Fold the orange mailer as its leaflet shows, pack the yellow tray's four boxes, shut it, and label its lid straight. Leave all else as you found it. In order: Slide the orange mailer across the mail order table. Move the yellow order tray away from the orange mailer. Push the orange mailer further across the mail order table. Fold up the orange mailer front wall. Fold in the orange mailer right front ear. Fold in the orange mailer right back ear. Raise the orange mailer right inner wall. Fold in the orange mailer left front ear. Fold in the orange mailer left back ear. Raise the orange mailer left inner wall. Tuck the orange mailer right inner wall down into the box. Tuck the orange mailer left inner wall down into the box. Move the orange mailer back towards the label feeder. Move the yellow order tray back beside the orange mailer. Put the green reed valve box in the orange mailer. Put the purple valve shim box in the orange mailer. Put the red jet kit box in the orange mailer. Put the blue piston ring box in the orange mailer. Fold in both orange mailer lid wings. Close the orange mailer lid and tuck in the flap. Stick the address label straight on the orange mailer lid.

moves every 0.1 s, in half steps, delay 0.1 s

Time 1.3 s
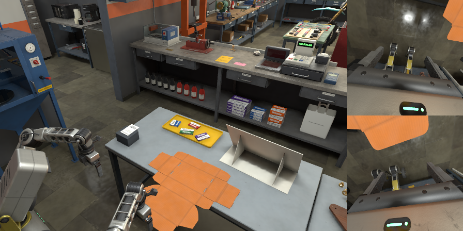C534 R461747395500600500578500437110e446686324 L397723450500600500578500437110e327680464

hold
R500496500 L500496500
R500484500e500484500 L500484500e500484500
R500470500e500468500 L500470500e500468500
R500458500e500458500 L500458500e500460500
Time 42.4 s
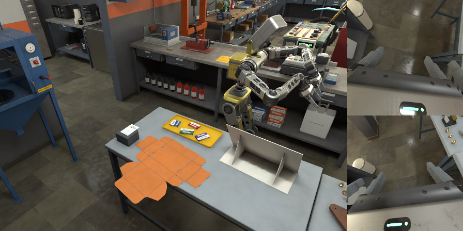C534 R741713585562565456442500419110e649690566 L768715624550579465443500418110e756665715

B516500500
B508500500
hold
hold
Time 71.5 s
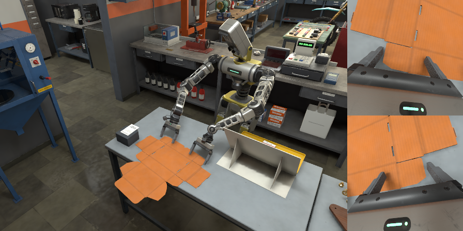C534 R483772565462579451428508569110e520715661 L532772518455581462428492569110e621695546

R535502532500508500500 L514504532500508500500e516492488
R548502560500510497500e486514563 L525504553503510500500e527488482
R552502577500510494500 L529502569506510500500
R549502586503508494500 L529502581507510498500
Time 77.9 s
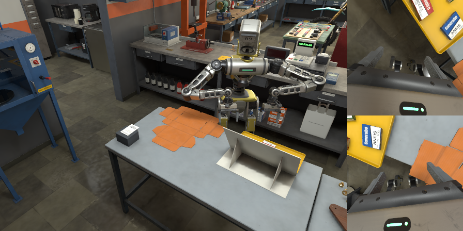C534 R596751590507596474400507500110e522711624 L666751590492596474400492499110e739686607

B488499580
B488500578
B488500576
B489499573
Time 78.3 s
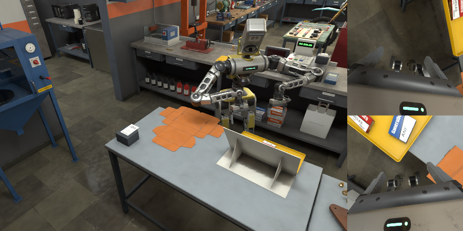C534 R617751589513596477403507476110e537711604 L685751607499596473403492475110e752686641

B490499569
B491499564
B491500559
B492500554
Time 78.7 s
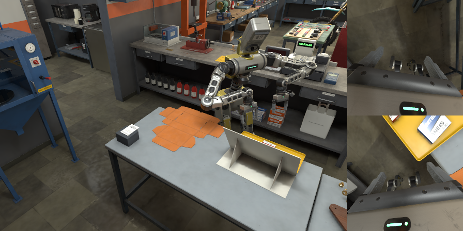C534 R634751592518596480410507456110e553711590 L697751624505596473411492456110e755686672

B493500549
B493499543
B494500536
R497500500 L499500499 B496500530
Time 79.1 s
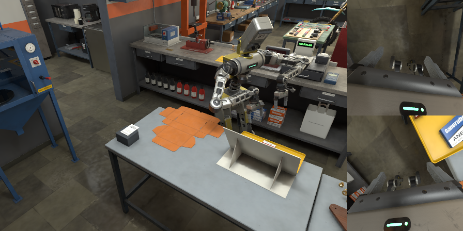C534 R644751596520596483417507445110e566711582 L703751636508596474417492444110e754686695

B497500523
B498500516
L499500499500502500500 B498500508
B497500502
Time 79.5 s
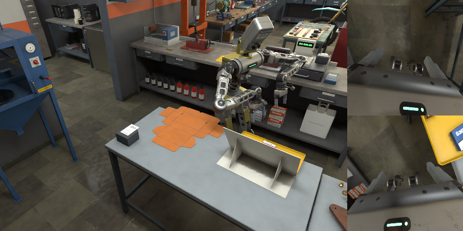C534 R650751599522596484422508439110e573711579 L705751643510596475422492438110e752686705

B489500500
B476500500
B463500500
B452500500
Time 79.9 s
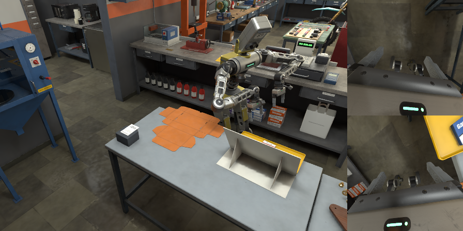C534 R646752605521596485422508438110e570711583 L701752648510596475421492439110e748686709

B444500500
B440500501
B439500501
B440500500
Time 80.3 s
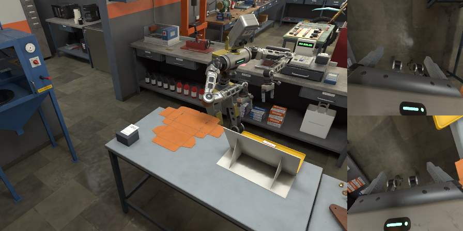C534 R630751625522596484422508438110e556711601 L685751668510596475422492439110e734686728

B444500500
B452500500
B462500500
B474500500
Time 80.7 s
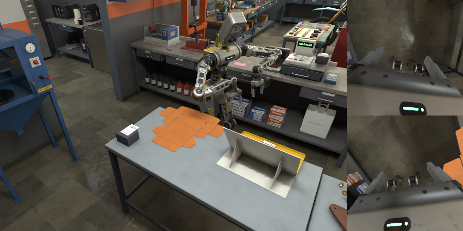C534 R616751643522596484422508438110e541711621 L671751687510596475422492439110e718686748

B488500500
B498500498
B502500493
B503500485
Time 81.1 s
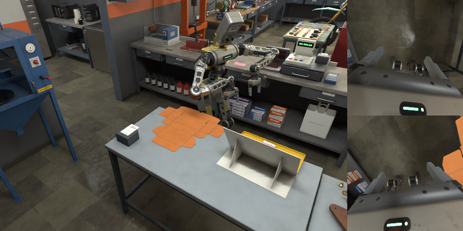C534 R613751647522596484421508439110e536711627 L668752690510596475421492439110e714686753

B503500476
R499500499 B503500469
B504500462
B505499455
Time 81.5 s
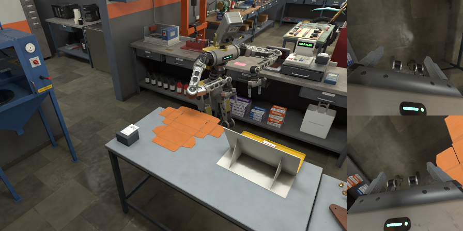C534 R606751644520596482417508445110e530711629 L665751683508596474417492445110e716686743

B506499449
L499500499 B507500443
B507500438
B508499433
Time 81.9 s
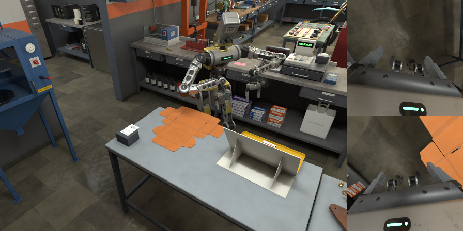C534 R593751640517596479409508460110e515711638 L657751668503596473409492460110e717686721

R497500500 B509499429
L499500499 B509500425
B509500423
B510499421
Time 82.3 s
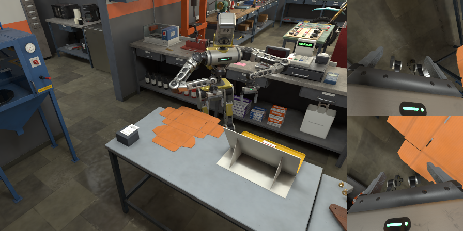C534 R574751638512596476402508481110e498711653 L643752651497596473402492481110e714686691

B510499419
B510499418
B510499418
B510499419
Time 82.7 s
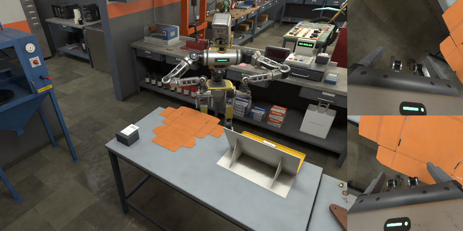C534 R553751641506596474400508506110e483711674 L623751637491596475400492506110e701686657

B510499420
B509500423
B509500426
B509499430
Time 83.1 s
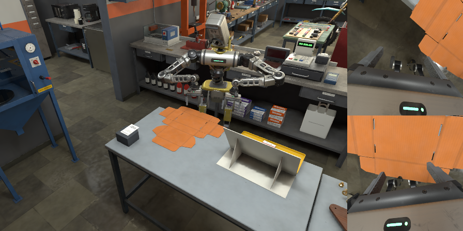C534 R534751649499596473405508530110e474711698 L601752628485596478405492530110e681686628

B508499434
R500500500 B507500438
B507500444
B506500450
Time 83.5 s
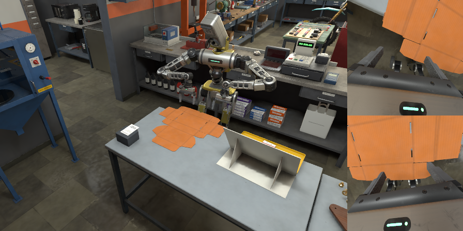C534 R520751659494596474413508548110e471711720 L581751625481596481413492548110e660686609

B505500457
B505500463
R501500499 B504500470
L501500499 B503500478
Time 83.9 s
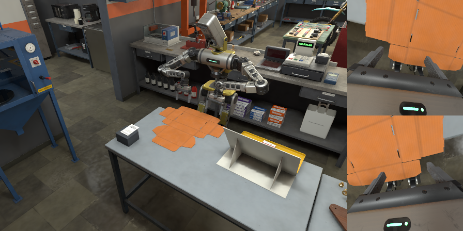C534 R513751666491596475419508558110e472711734 L570751625479596483419492558110e643686598

B502500486
B501500493
hold
hold
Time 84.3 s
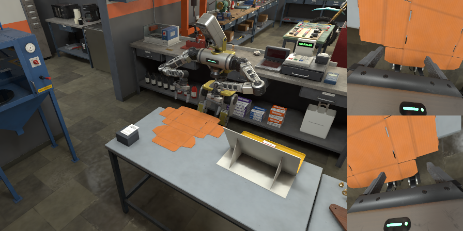C534 R510751669490596475422508562110e472711738 L565751625478596484422492562110e637686595

R487498485488500489500 L487520535507498490460
R473496470478500480496 L475542569516496479460
R465496468473500476500 L467550581517496475460
R467494468472500477500 L471550576516498477460
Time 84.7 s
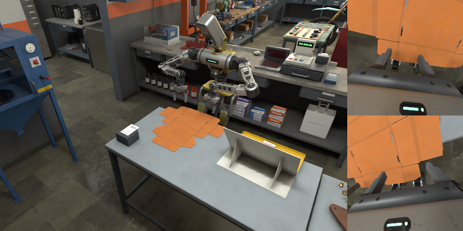C534 R506751664499594465423522560106e472709744 L561757635488599491420495560070e627690595

R469492466472500477500 L480564560513498482460
R469492466473500476497 L488572537509498490468e457540520
R469494466473500476500 L492548517504500496500
R469494466474500479500 L497516506501500499500
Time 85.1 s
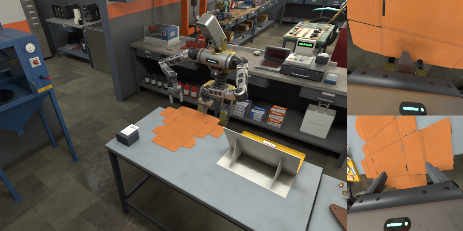C534 R499749657516583447429547553103e472705755 L557771646500600500419500559000e611700599

R467492468474502479500
R470494467472500477496
R469494466472500477500
R466494466472500477500
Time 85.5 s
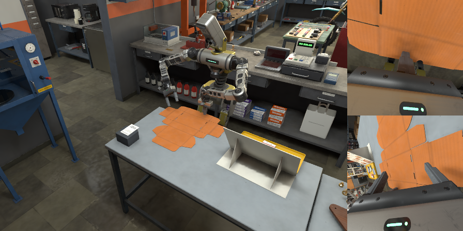C534 R493748651527569433438566543099e473704759 L557772646500600500419500559000e610701599

R466492466472500477500
R469494466475500477497
R472494466475500477500
R472494466472500477500
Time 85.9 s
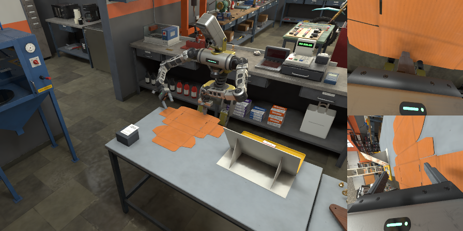C534 R485747642538546420454585526096e475710757 L557772646500600500419500559000e610701599

R469494466472502477500
R467494468474502479496 L500502500
R469494466474500479500 L500518500
R469494466472500477500e524536441 L500536500
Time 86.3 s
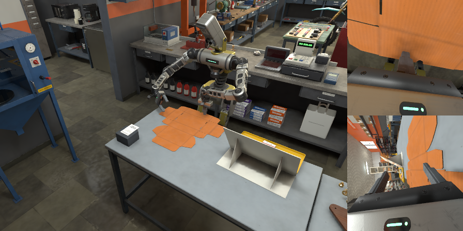C534 R478745635544521412470595508092e481722750 L557772646500600500419500559000e610701599

R470496467473500476500 L498542496
R472502469476500478500 L497540494
R472524469481502485500 L497526494
R474544466488502489497
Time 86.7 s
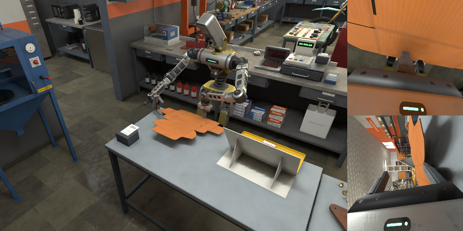C534 R471745628545496411486598488092e487729735 L557781645500600500419500559000e610705601

R500530446494500495497
R530506422499500499500
R543494412
R540494415 L500496500499500501518
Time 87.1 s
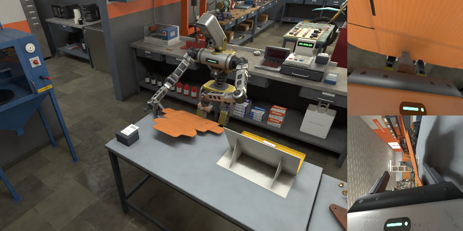C534 R474750614545490411490598484089e490729717 L557781645500600500419500559000e610705601

R524496446 L499472499490500508500
R509498481 L496444496481500515529
L488440486474500520500
L479454470473500518518
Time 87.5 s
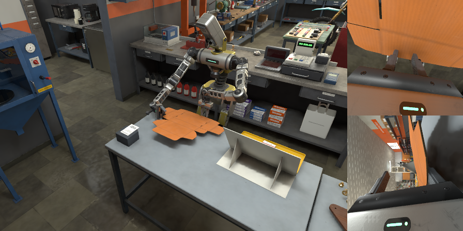C534 R478749604545490411489598484089e493727707 L556773645492599490419499559037e610703600

L470476453474500517500e488480495
L461488442474500520518e493484496
L456494438474500520500e496492499
L457496437473500518517e494496500
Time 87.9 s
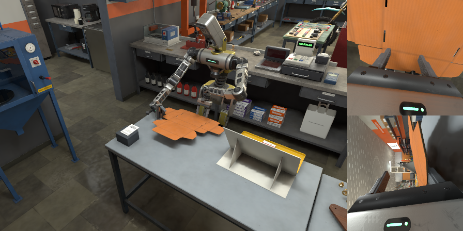C534 R478749604545491411489598484089e493728707 L550768636480594473419500559073e608699599

L458502440475500518500e493498502
L461512445477500517500
L471530460485500511500
L483544477
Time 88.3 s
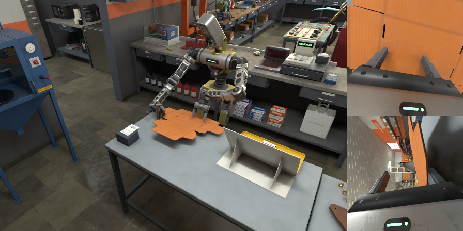C534 R478749604545491411489598484089e493727707 L540770621467583454419500559090e607699599

L492532488499500501500
hold
hold
R497500497
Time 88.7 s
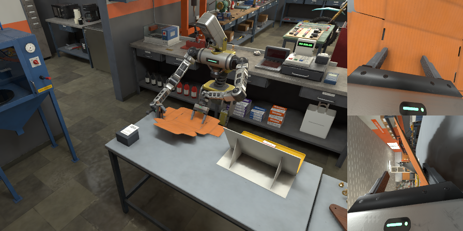C534 R479749605545491411489598484090e494727707 L539772620466581453419500559089e607701600

R497498500500500500497
R503490506493494507500
R512480514485488519500
R517474520483484525500
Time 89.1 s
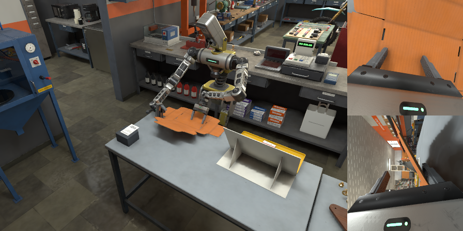C534 R479748606547490412487597482088e493728708 L539772620466581453419500559089e607701600

R519474523483482525495
R521476525484484526500e481496521 L500524492
R522478526483486528497
R523482529483486528500
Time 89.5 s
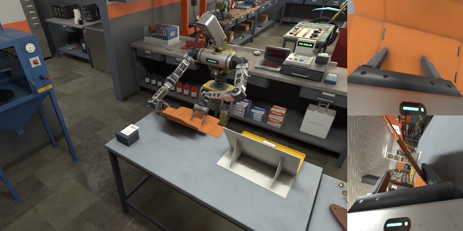C534 R484741612560490421469589465081e490727711 L538772620465581453419500559089e607701600

R523484529484486529497
R523486529487488529500
R524488530489490530496
R526492531487492532500
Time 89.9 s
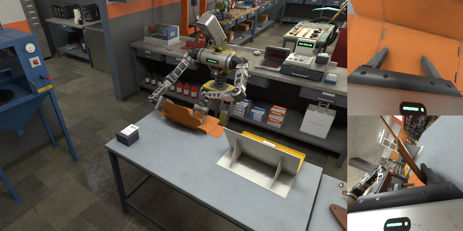C534 R490737619569496428455575452075e488727718 L538772620465581453419500559089e607702600

R526494531487494532497
R526498531487494532500
R526502531487494532497
R526504531487496532500e492498547
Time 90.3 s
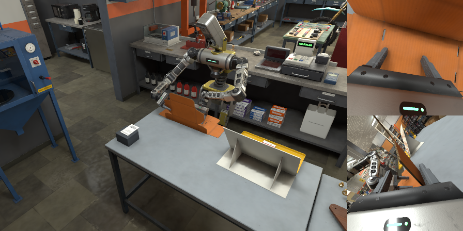C534 R496736626572506431440556442071e486728728 L538772620465581453419500559089e607702600

R524506530487500532497e494496551
R524510530487502532500
R524512530487502532497
R526514531486502530500
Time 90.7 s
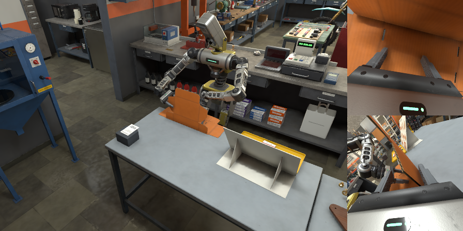C534 R501737633569517430429533438066e486728739 L538772620465581453419500559089e607701600

R526516531481502526497
R524520533477502522500
R524526533474502520497
R521528530473500518500
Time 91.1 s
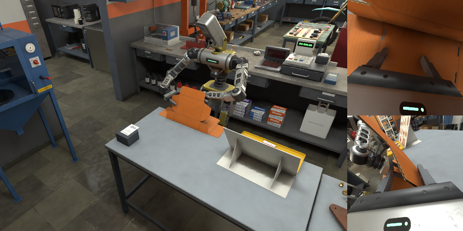C534 R507741641564519426423508436060e489730750 L538772620465581453419500559089e607701600

R518526525474500517500
R503508503494500503500
R485486478518500486500
R471478463530498479500e451476458
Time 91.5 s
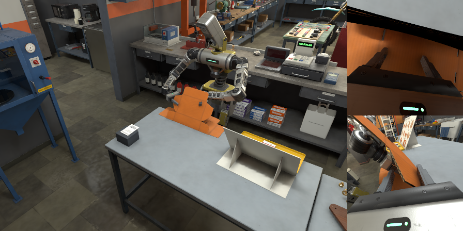C534 R510744645562515423423494436060e495733756 L538772620465581453419500559089e607701600

R468478458532498477500
R467482456529498475500
R470486459524498473500
R470490462520498469500
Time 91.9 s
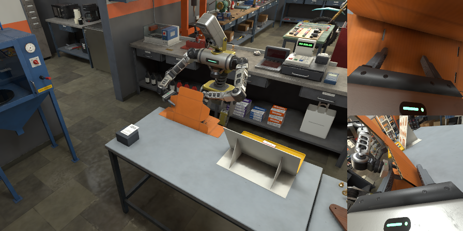C534 R503739636567520429426524437060e486729745 L538772620465581453419500559089e607702600

R470494462515498465500
R468498460513498465500
R468500460513500465500 L501524493503500497500
R468504460514504464500 L500524492512500490500
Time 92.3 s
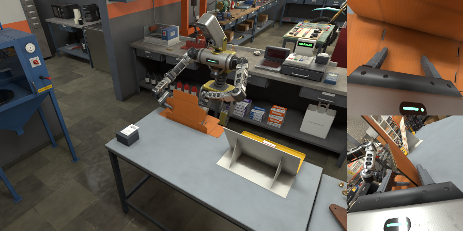C534 R496737628573510432437549440060e485728732 L538772620465581453419500559089e607702600

R470508462515506465500 L500526492522500482500
R470512462514506467500 L500526492526500480500e498486496
R470514462514508467500 L500526492527498479500e496484496
R470518462514510467500 L501526493527498479500
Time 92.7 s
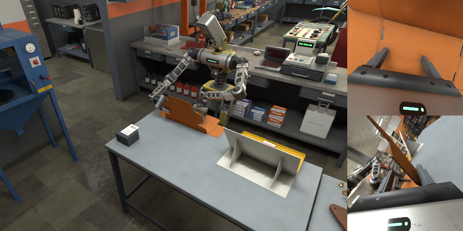C534 R490738620571498430451570448060e487727720 L538772620475591466419500559089e607698599

R471520463516512468500 L501526493526500480500
R477520471514512475500 L501526493522500482500
R483518480512510481500 L501524493516500488500
R486516482509508484500 L501524493512500490500
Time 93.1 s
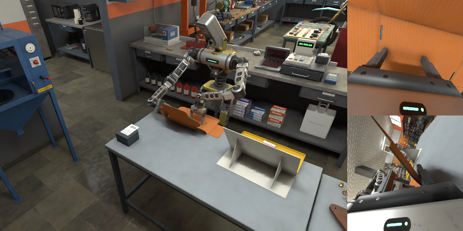C534 R485742613564491424464584460060e490726712 L538773619488598483419500559090e606695598

R484514485509508487505 L501524493512500490500
R467514516507506490500 L501524493516500488500
R449514553505504491510 L503526494520500483500
R440516572504504493500 L503524494514500488500
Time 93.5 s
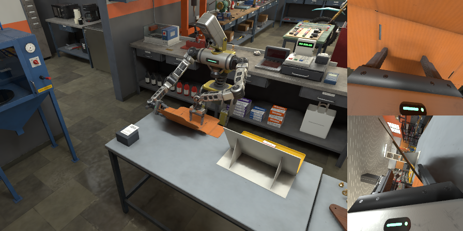C534 R480744615559490420470589466070e490726710 L538773619497600496419500559089e604695599

R442514569504504496500e477496546
R464510543
R487504515
hold
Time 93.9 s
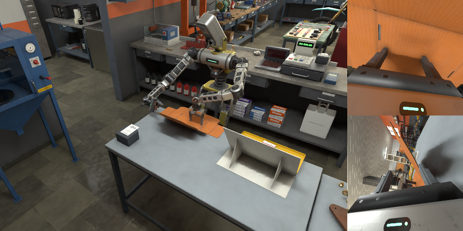C534 R470746627557490419472591469070e486726719 L538774619500600500419500559090e603696599

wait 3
R498504496
R497506494
hold
hold
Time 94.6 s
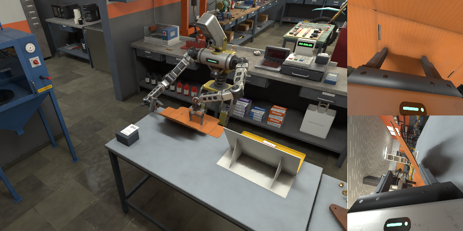C534 R470747627557490419472591469070e486725719 L538774619500600500419500559090e603696599

hold
R515506519503496514488
R532508542507492528476
R538510553507492534500
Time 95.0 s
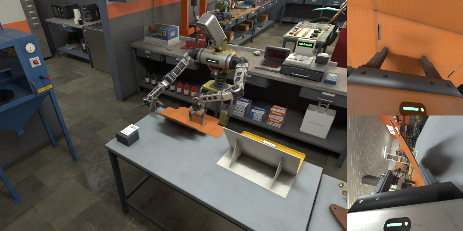C534 R470747627558491419471591469070e486726722 L538774619500600500419500559090e603696599

R539508552506490535488
R539508552506490535500
R539508552507490534488e488478576
R539508552506488532500e486472571
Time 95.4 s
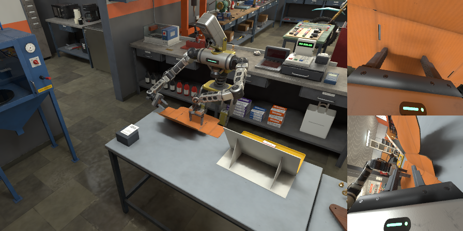C534 R480748641563514423447580471034e484727742 L538774619500600500419500559090e603696599

R539508552506488532488
R541508551507490534500
R539506549507490534490
R542510546507490534500
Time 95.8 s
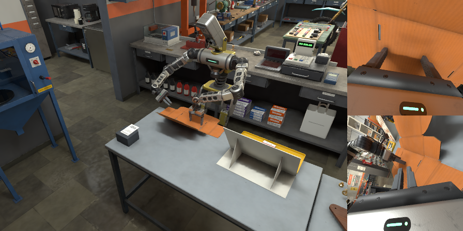C534 R489750653562534429431566470010e482720757 L538774619500600500419500559090e603696599

R544514540507490534500
R550518532507490534500
R553524522507490534500
R557526514507490534500
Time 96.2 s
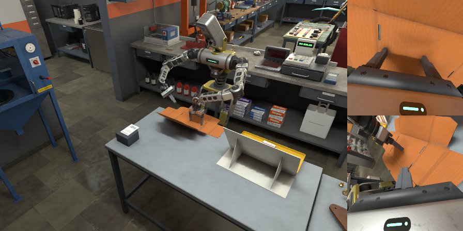C534 R499752662556553436418547467000e480711767 L538774619500600500419500559090e603696599

R559526513507490534500
R557528514507490534500
R557528514507490534500
R559528513507490534500
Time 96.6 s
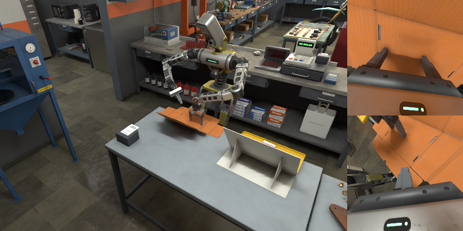C534 R513758666544569443411526463000e479709768 L538774619500600500419500559090e603696599

R559528513507490536500
R557528512507490536500
R556528510507490534500
R556530510507490534500
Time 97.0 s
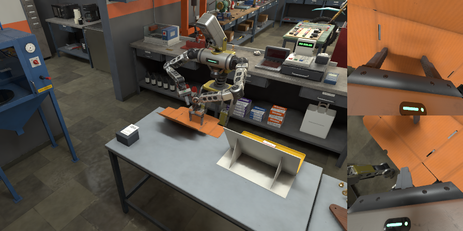C534 R526764670528582450410504456000e483718764 L538774619500600500419500559090e603696599

R554534506504492534500
R551550492497494521500
R547568475488496508500
R521580457483496501500
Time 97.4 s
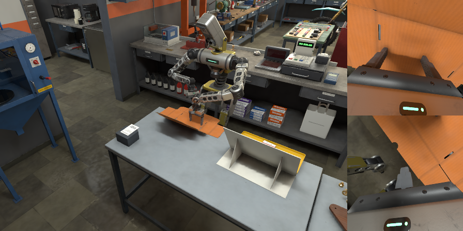C534 R538770671513587453414487451000e494731758 L538774619500600500419500559090e603696599

R493570445483496498500
R484520461489498498500
R488466481
R490440488
